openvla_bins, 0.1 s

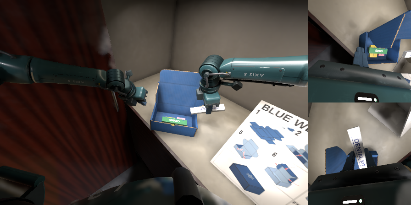R 234 24 529, 26 64 72, -5 75 -66, 29. L -50 2 584, 39 37 84, 90 2 -43, 0. Base. Head 12 42. Camera 523, 0 -74 -67

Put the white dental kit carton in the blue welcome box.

109 127 132 125 126 139 57 128 128 128 128 128 128 1 128 128 128 128 128
